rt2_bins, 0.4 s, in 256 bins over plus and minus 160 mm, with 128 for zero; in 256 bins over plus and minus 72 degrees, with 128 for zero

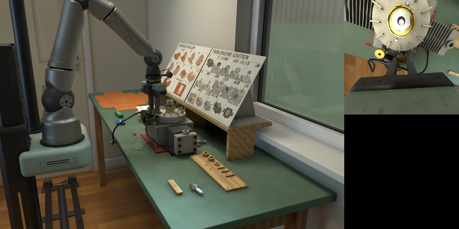R 425 38 167, 0 0 -100, 43 -90 0, 24. Base. Camera 42 -1212 539, 33 90 -29, 94 -35 0

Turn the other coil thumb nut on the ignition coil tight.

0 128 128 128 128 128 171 165 128 128 128
